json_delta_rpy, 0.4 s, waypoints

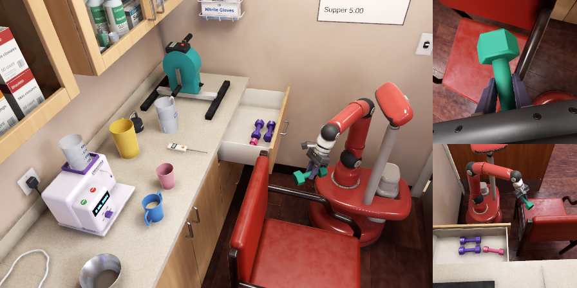R 278 418 827, 25 37 -90, 55 -82 -18, 26. Camera 291 1526 1969, 27 -70 -66, -95 -31 -7

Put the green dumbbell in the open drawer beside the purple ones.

{"arm": {"position": {"x": 69.6, "y": -123.1, "z": 75.4}, "rotation": {"roll": 0.9, "pitch": 2.0, "yaw": -24.5}, "grip": 0.00}}
